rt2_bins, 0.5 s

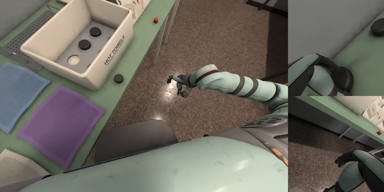R 345 -240 751, -20 0 -98, 95 26 -19, 73, tips 12 -3 104, 18 82 105, 3 82 106. L 403 774 802, -1 0 -100, -51 -86 0, 63, tips 13 -2 105, 18 -77 106, 3 -77 105. Base. Camera 177 -14 1239, 30 -12 -95, -22 -97 5

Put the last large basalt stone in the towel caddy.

0 128 128 128 128 128 128 23 128 128 128 128 128 128 128 128 128 128 128 128 128 128 128 91 128 126 128 128 129 128 128 132 128 128 128 128
